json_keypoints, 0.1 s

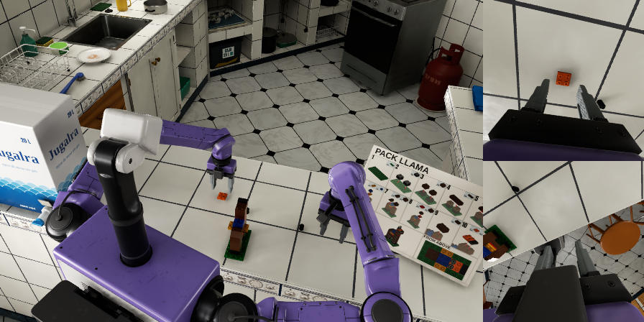R 460 -319 211, 0 0 -100, 0 -100 0, 45. L 591 133 56, 0 0 -100, 25 -97 0, 54. Base. Camera -303 -459 1084, 66 38 -65, 51 -86 2
{"right": {"points": [459.9, -319.5, 331.3, 459.5, -287.0, 211.3, 459.7, -351.9, 211.2]}, "left": {"points": [590.8, 132.0, 175.9, 600.3, 96.8, 55.8, 581.7, 168.3, 56.1]}, "base": [0.0, 0.0, 0.000]}

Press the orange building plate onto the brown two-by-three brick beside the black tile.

{"right": {"points": [459.8, -319.7, 331.2, 459.4, -287.2, 211.3, 459.6, -352.1, 211.2]}, "left": {"points": [590.6, 132.7, 153.8, 599.1, 101.2, 33.6, 582.4, 165.5, 33.9]}}
